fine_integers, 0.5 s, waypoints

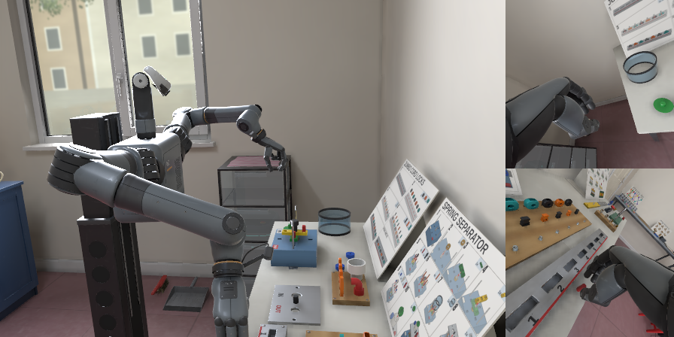R 386 -581 52, 0 0 -100, 7 -100 0, 21, tips 17 28 124, 25 65 124, 6 65 124, -13 40 66. L 461 330 213, 0 1 -100, -96 -27 0, 21, tips 17 -28 123, 25 -66 125, 6 -66 125, -13 -40 67. Base. Camera 479 -1294 573, -7 97 -22, 100 6 -5
38590,-58111,5227,-31386,-1137,-42,2082,1659,2804,12377,2519,6534,12429,560,6539,12445,-1309,4002,6643,46133,32966,21295,-25014,18929,61,2114,1706,-2809,12323,2521,-6563,12454,560,-6584,12450,-1309,-4014,6680,0,0,0

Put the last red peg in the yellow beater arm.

38534,-58031,2819,-31386,-1143,-31,2114,1666,2780,12297,2509,6529,12431,560,6614,12443,-1331,4015,6573,46133,32965,21293,-25015,18931,62,2146,1713,-2796,12326,2552,-6634,12455,560,-6654,12451,-1311,-4013,6690,5,0,2
